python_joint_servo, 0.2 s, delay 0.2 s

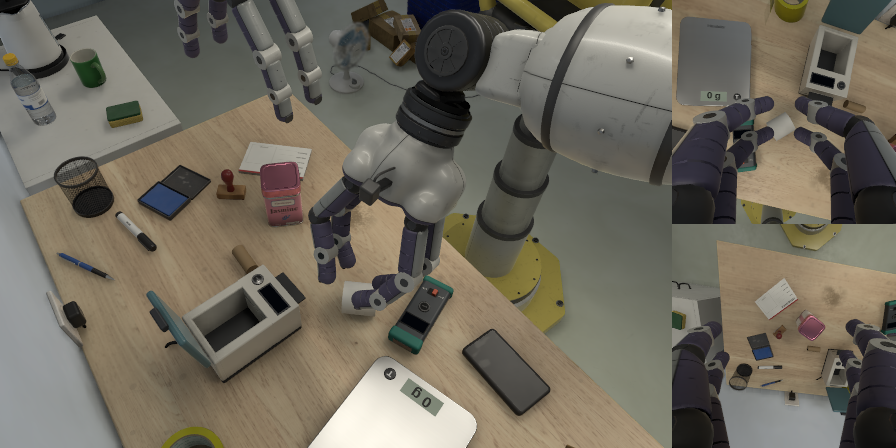R joints 127 5 -112 68 -50 90 126, 729 0 262, 0 0 -100, -34 94 0, 202, tips 29 -117 235, 29 116 235, -29 116 235, -29 -116 235. L joints 123 48 -114 120 -98 78 9, 706 340 113, 44 12 -89, 44 -89 10, 33, tips 30 30 234, 29 -29 234, -29 -30 234, -29 31 234. Torso joints 558. Camera 898 695 742, -26 -57 -78, -90 43 -1
right.servo_j([2.213, 0.096, -1.957, 1.193, -0.870, 1.562, 2.194])
right.gripper.move(0.202)
right.move_thumb(0.029, -0.117, 0.235)
right.move_index(0.029, 0.116, 0.235)
right.move_middle(-0.029, 0.116, 0.235)
right.move_ring(-0.029, -0.116, 0.235)
left.servo_j([2.155, 0.837, -1.994, 2.097, -1.707, 1.356, 0.150])
left.gripper.move(0.033)
left.move_thumb(0.030, 0.030, 0.234)
left.move_index(0.029, -0.029, 0.234)
left.move_middle(-0.029, -0.030, 0.234)
left.move_ring(-0.029, 0.031, 0.234)
torso.move(0.558)

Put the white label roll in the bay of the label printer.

right.servo_j([2.214, 0.098, -1.956, 1.197, -0.871, 1.559, 2.195])
left.servo_j([2.137, 0.690, -2.000, 1.882, -1.487, 1.531, 0.452])
left.gripper.move(0.038)
left.move_thumb(0.030, 0.032, 0.235)
left.move_index(0.029, -0.032, 0.235)
left.move_middle(-0.029, -0.032, 0.235)
left.move_ring(-0.029, 0.032, 0.234)
